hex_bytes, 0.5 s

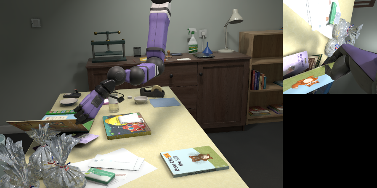R -267 416 1073, -77 58 27, -10 30 -95, 0, tips 16 35 118, 17 57 120, 6 35 83, -9 31 75, -17 31 66. Base. Camera 541, -1 28 96, 100 4 0

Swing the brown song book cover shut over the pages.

5C830670C74A99CBB2C207E06DD8687CC98785380281C83580280D8327EA80D82E800800800
